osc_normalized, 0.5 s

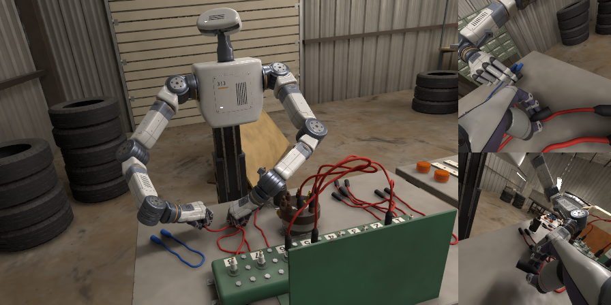R 476 -229 52, -25 32 -92, -16 92 36, 13, tips 15 32 124, 23 60 125, 6 59 126, -10 43 56, -22 41 51. L 470 -97 16, -21 -1 -98, 20 98 -5, 14, tips 15 -32 125, 24 -61 125, 7 -61 124, -10 -40 61, -21 -40 55. Base. Camera 1391 -294 674, -91 18 -37, 23 97 -9

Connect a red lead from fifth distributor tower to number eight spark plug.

[-0.148, -0.019, 0.227, 0.016, -0.257, -0.041, 1.00, 0.006, 0.031, -0.013, -0.004, -0.011, -0.006, 0.001, -0.019, -0.005, 0.000, 0.000, 0.000, 0.000, 0.000, 0.000, -0.134, 0.080, 0.201, -0.034, -0.219, 0.017, 0.99, 0.002, -0.003, -0.002, -0.002, 0.001, -0.002, -0.001, 0.006, 0.003, 0.001, -0.006, -0.026, -0.007, -0.007, -0.021, 0.000, 0.000, 0.000]
